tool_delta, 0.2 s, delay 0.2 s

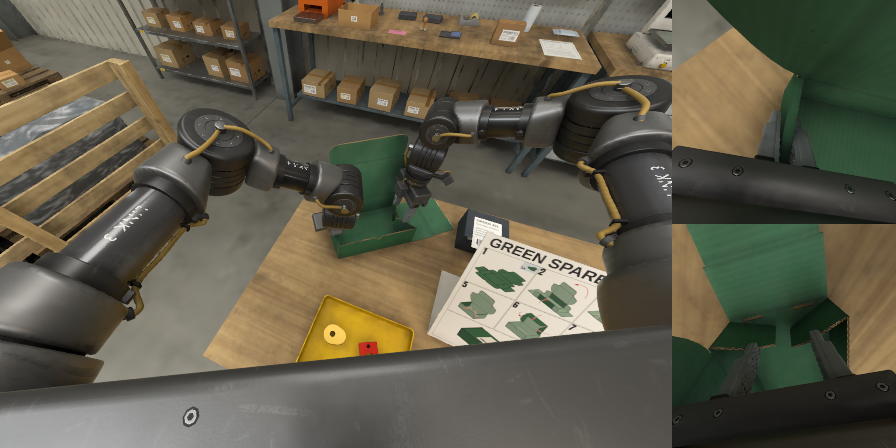R 202 564 450, -8 100 -3, 24 -1 -97, 60. L -18 605 431, -12 86 49, 97 -1 25, 10. Base. Head -5 55. Camera 646, 0 82 58, 100 0 0

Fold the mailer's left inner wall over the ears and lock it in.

R507501516501501500502 L500493510502500500499 B500500500 E500500
